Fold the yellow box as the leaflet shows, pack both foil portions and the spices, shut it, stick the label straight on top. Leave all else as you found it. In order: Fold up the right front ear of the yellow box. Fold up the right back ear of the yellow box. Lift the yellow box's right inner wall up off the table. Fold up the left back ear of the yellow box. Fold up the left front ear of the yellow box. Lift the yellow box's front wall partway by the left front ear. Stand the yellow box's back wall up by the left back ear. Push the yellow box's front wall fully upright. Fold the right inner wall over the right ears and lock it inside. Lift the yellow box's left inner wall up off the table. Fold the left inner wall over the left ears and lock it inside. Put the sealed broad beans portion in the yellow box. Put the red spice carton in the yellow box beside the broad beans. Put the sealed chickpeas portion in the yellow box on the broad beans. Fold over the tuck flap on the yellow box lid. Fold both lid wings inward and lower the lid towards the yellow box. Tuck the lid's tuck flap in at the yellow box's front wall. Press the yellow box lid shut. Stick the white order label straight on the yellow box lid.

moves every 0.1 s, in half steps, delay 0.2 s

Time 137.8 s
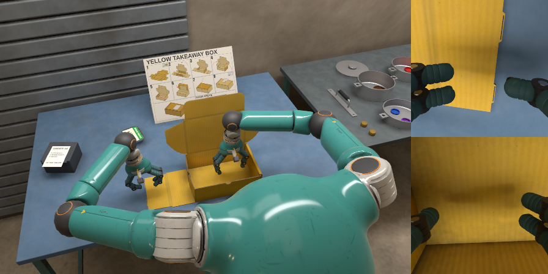C543 R521749471500600500403500478080t500451646i512548646m488547647e594687458 L442749450517598504404517478043t500530630i512470631m488471630e410692376

hold
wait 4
R500516500 L502528501
R500530500 L502554504
R501538498 L505558504
R500532500 L508542503
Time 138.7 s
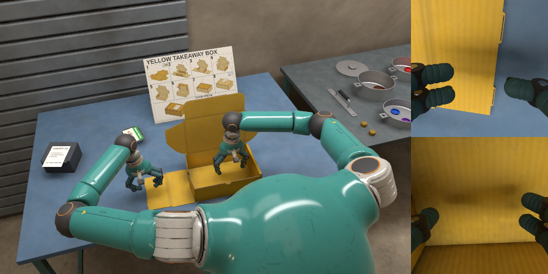C543 R521751471499600500403499478080t500451646i512548646m488547647e594688457 L442752450517598504404517478043t500530630i512470631m488471630e411693376

R498528499 L513524503
R498520499 L519508505
R501520498 L521508506t500501501
Rm500502501 L516506505
Rt500502501 L515498504
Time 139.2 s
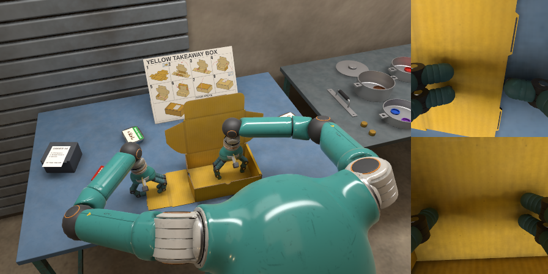C543 R520757471499600501403499478079t500450645i512547646m488546646e594691456 L445760451516599504404517478043t500530629i512470631m488471630e413697377

R503520500i500502501m500503501 L513488503
L510478503t500496501
Rt500503500i500503501m500504501 L509470504t500494500
L512464504t500492499
Ri500503501m500504501 L514462505502500494500t500491498
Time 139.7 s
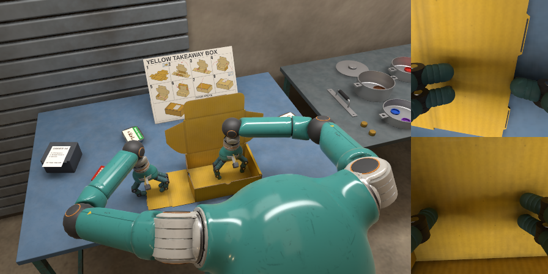C543 R520757471499600500403499477079t500450645i512546646m488546646e594691456 L447758451516599503404517478049t500536631i512470631m488471630e413697378

Ri500503501m500504501 L518462506504500488500t500490497
Rt500503501m500504501 L520464507503500482500t500489496e492486494
Ri500503501m500505501 L521466509504500478500t500489496
L518472506505500476500t500489496
L499494502503502490500t500490497
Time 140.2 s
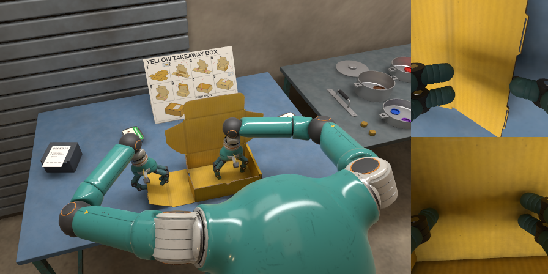C543 R520757471498600500403499478079t500451645i512547646m488546647e594692456 L449749451523597505405523478047t500535631i512470631m488471630e412693377

Rm500505500 L478518496499502504500t500493499
Ri500503500m500505500 L466530494497500513500
L465534493495500516500t500504502
Rm500505500 L474530495495500516500t500507502
Ri500503501 L483524499497500513500
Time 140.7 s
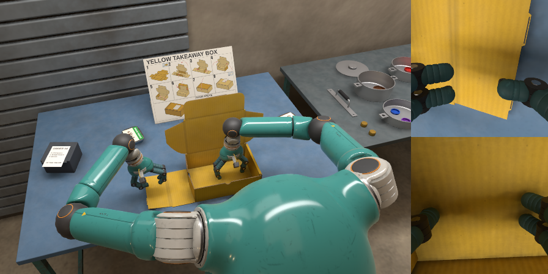C543 R521757471499600500403499478079t500452646i512548647m488547647e594691457 L447748451528596506407529479036t500524627i512470631m488471630e411693375

L492514501500500507500t500504501
hold
L499502502
hold
hold
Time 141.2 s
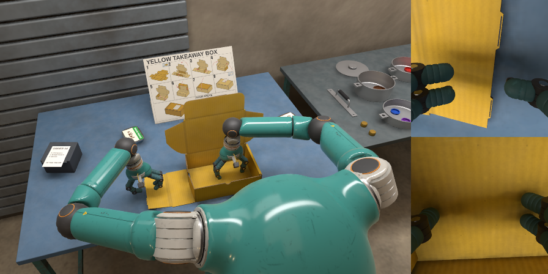C543 R521757471499600500403499478080t500451646i512548647m488548647e594691457 L442754450517598504404518478043t500530629i512470631m488471630e411694375

Rm500502500
Rm500501500
L499502504
Rm500500499
hold
Rm500499500 L499502502
Rt500503500m500498501
L500512503
R500522500i500504500m500498500 L503530502
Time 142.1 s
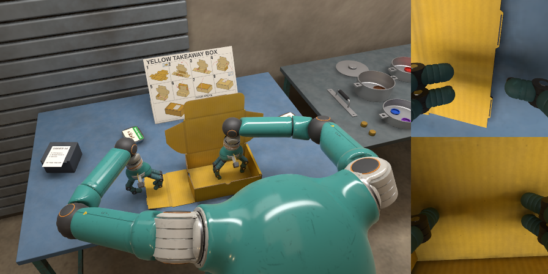C543 R521757471499600500403499478080t500451646i512547647m488550646e594691457 L442754450517598504404518478043t500531629i512470631m488471630e411694376

L508538503
Rt500503500 L509530504
Rm500498500 L514518505
L516510505
R500522500 L518508506
